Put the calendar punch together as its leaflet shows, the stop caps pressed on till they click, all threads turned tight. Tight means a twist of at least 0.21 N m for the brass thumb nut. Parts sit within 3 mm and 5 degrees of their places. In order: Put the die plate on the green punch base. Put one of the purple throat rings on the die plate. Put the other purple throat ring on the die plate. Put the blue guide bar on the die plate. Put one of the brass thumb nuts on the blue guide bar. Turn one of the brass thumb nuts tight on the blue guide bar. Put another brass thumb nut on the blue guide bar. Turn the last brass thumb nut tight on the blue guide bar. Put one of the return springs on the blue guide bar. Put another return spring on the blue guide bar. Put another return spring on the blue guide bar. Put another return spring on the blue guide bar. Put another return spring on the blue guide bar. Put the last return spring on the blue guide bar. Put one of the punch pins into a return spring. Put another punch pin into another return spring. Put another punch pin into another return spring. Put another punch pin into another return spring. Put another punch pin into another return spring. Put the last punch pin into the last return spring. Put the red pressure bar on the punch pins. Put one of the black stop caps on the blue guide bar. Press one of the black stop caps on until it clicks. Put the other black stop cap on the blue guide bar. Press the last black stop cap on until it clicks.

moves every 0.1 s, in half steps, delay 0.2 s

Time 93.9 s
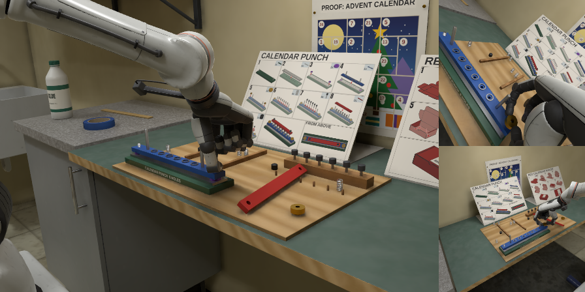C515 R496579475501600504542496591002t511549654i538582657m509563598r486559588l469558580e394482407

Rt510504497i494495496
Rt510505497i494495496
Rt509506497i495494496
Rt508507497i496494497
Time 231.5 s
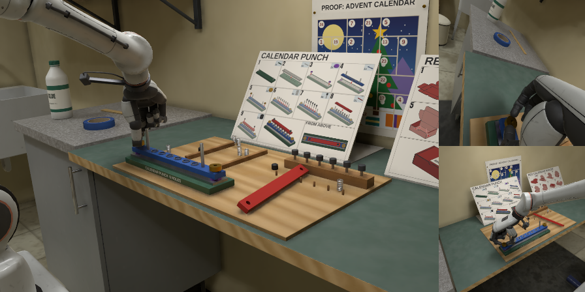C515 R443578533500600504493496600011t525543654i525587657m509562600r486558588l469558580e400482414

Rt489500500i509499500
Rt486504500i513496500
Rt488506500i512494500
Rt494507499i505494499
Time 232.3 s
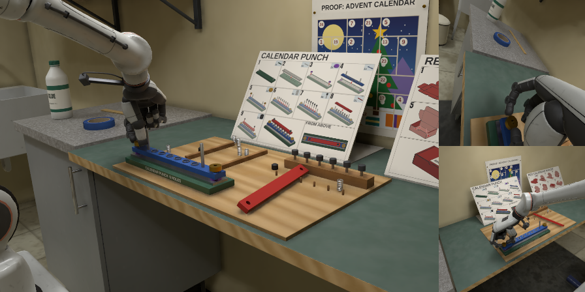C515 R442578533500600504494496600003t511547655i539581656m509562600r486558588l469558580e400482414

Rt506505497i496495497
Rt507505497i495495497
Rt508505497i494496496
Rt508505497i493496496
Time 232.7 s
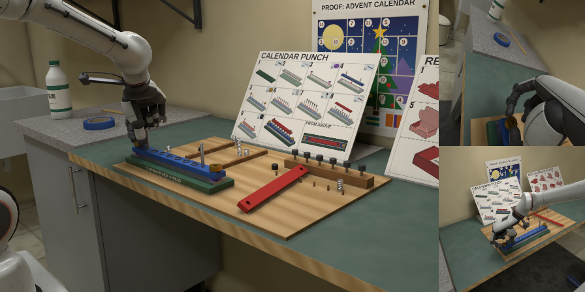C515 R442578533500600504494496600003t514547655i537581657m509562600r486558588l469558580e400482414

Rt508506497i493495496
Rt507506497i494493496
Rt506507497
Rt502499500i498499499
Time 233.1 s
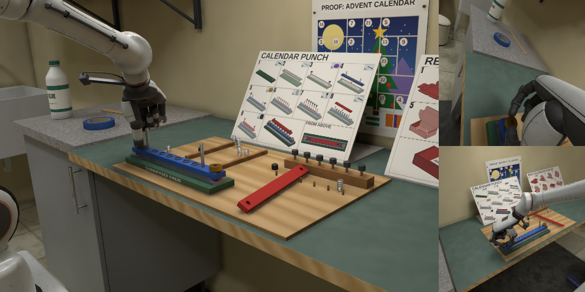C515 R442578533500600504493496600008t522545654i529586657m509562600r486558588l469558580e400482414

Rt499497500i499502499
Rt499495500i500504499
R501500497t497496500i502504499
Rt492499500i507501500
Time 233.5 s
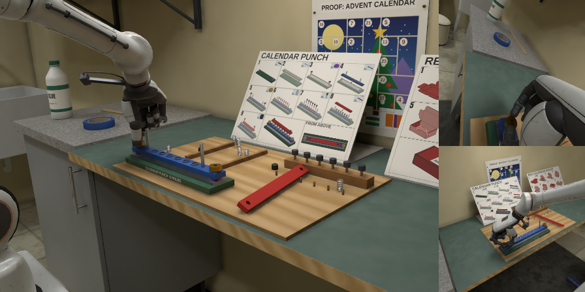C515 R443578533500600504493496600011t525543654i525587657m509562600r486558588l469558580e400482414

Rt487503500i512497500
Rt486505500i513494500
Rt491506500i508494500
Rt498507500i501493499
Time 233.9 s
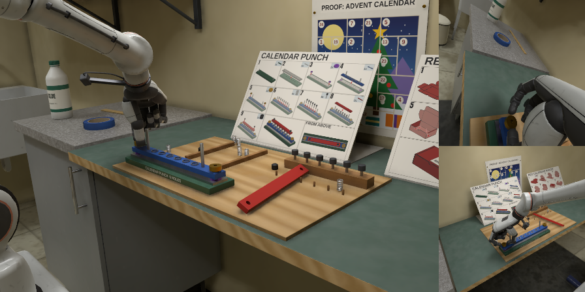C515 R443578533500600504493496600012t514542654i535588656m509562600r486558588l469558580e400482414

Rt503510498i496492498
Rt505511497i495492497
Rt505507498i496495498
Rt505506498
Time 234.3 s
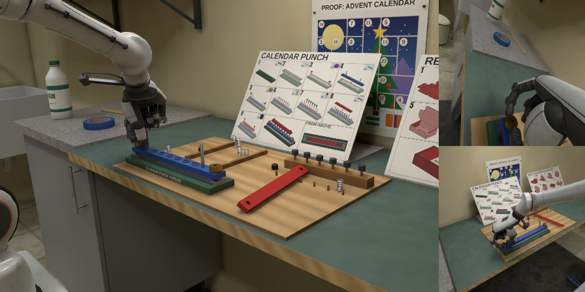C515 R442578533500600504494496600002t512548655i538580656m509562600r486558588l469558580e400482414

Rt506505498i495496498
Rt507505497i494496497
Rt508505497i493496497
Rt509506496i494495496
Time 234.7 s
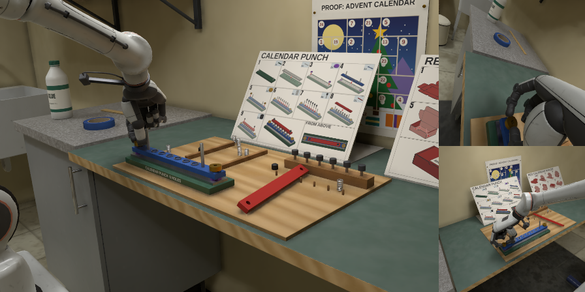C515 R442578533500600504493496600004t514547655i536582657m509562600r486558588l469558580e400482414

Rt508506497i495494496
Rt507506497i496494496
hold
Rt501498500i498501500
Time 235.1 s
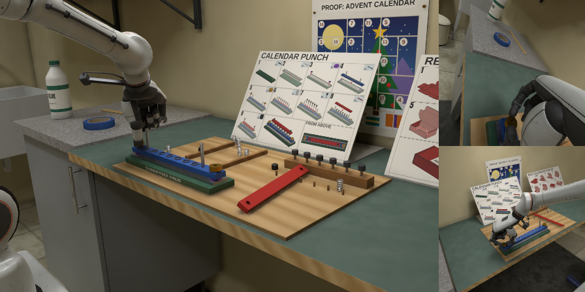C515 R442578533500600504493496600008t523545654i528585657m509562600r486558588l469558580e400482414

Rt500495500i500504500
Rt499495500i501505500
Rt494497500i505503500
Rt489501500i510499500
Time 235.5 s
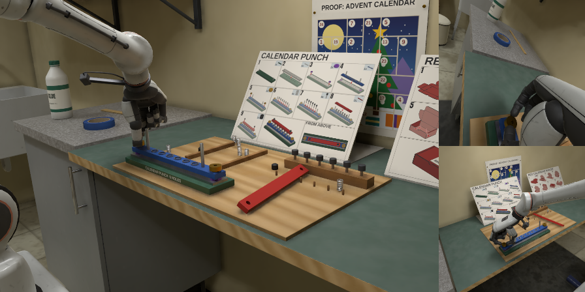C515 R443578533500600504493496600012t525542654i526588657m509562600r486558588l469558580e400482414

Rt486505500i513495500
Rt489506500i510493500
Rt496507500i504493499
Rt501509499i497492498
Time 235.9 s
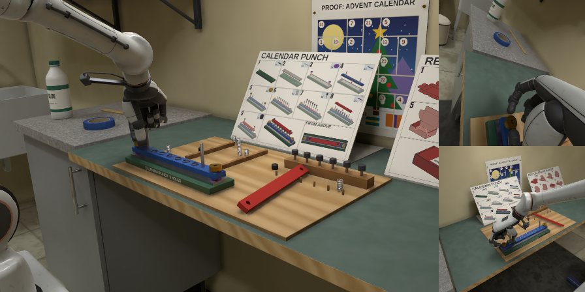C515 R443579533500600504493496600010t512543654i538587657m509562600r486558588l469558580e400482414

Rt504511497i495492497
Rt505507498i495494498
hold
Rt506506497i496495497
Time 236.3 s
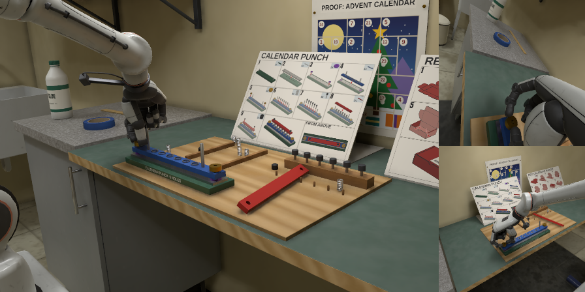C515 R442578533500600504494496600002t511548655i538580656m509562600r486558588l469558580e400482414

Rt507505497i495496497
Rt508505497i494496497
Rt508505497i493496497
Rt508506496i494495496
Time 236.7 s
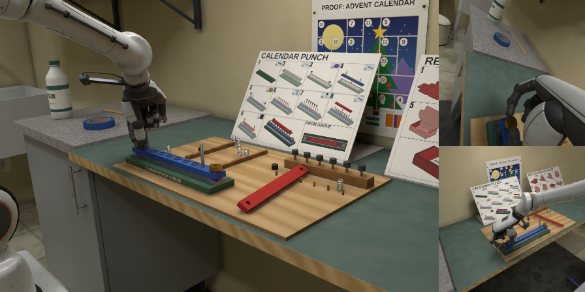C515 R442578533500600504493496600005t516546655i534583657m509562600r486558588l469558580e400482414

Rt507506496i495494496
Rt506506497
Rt502499500i497500500
Rt501496500i499504500
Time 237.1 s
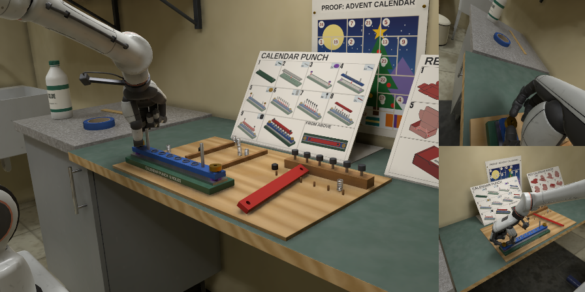C515 R443578533500600504493496600008t523544655i526585656m509562600r486558588l469558580e400482414

Rt501495500i500505500
Rt497496500i503504500
Rt491500500i508500500
Rt486504500i512496500
